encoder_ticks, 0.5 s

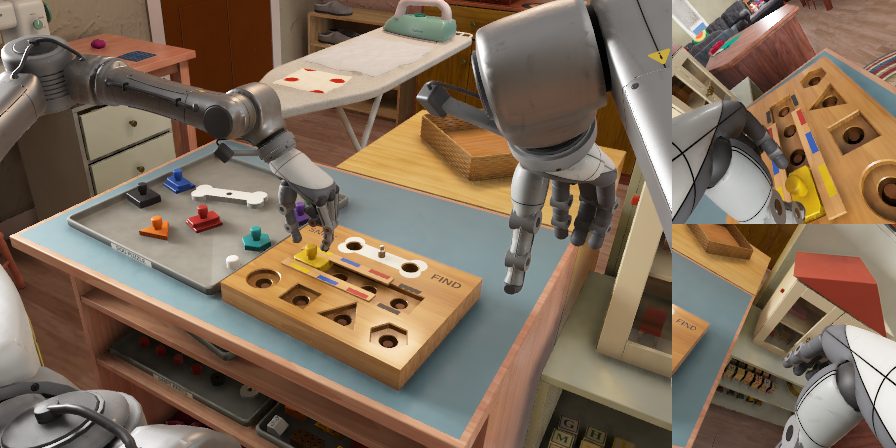R joints 90 92 -54 108 -87 85 -140, 529 -322 291, 0 0 -100, 100 0 0, 104, tips 9 -10 133, 25 112 135, 7 113 135, -11 113 131. L joints 87 65 -79 115 106 -44 -11, 607 102 84, 1 -5 -100, -26 96 -5, 24, tips 14 -23 134, 16 -78 135, 7 -47 80, -11 -44 71. Torso joints 543. Camera 33 -536 611, 61 61 -50, 71 -70 1
3071,3096,1437,3276,1054,3016,455,104,9,-10,133,25,112,135,7,113,135,-11,113,131,3043,2786,1152,3353,3255,1549,1922,24,14,-23,134,16,-78,135,7,-47,80,-11,-44,71,543

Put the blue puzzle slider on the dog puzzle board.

3071,3096,1437,3276,1054,3015,455,104,9,-10,133,25,112,135,7,113,135,-11,113,131,3029,2918,1165,3355,3311,1528,1882,24,14,-23,134,17,-78,135,7,-47,80,-11,-44,71,543
